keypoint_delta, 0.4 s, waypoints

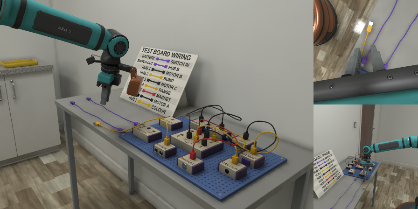R -197 317 1021, -22 96 15, 18 -12 98, 22. Camera 1199, 0 31 95, 100 0 0

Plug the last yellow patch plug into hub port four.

R483586519454482532491492516
